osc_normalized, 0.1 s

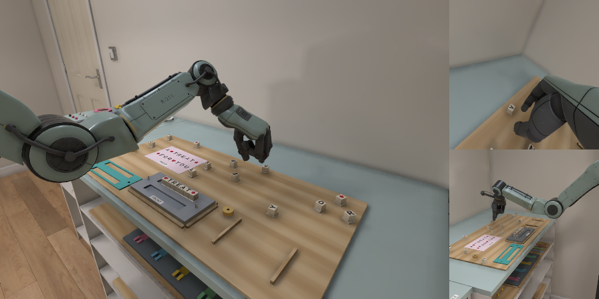R 579 504 930, 9 16 -98, 94 -34 3, 14, tips 20 33 149, 21 79 150, 8 52 89, -14 48 79. Base. Camera 558 -117 1220, -9 91 -40, 100 10 -1

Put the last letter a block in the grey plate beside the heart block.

[0.055, 0.019, -0.024, 0.008, -0.013, -0.071, 0.77, 0.000, 0.000, 0.000, 0.000, 0.000, 0.000, 0.000, 0.000, 0.000, 0.000, 0.000, 0.000, 0.000, 0.000, 0.000]
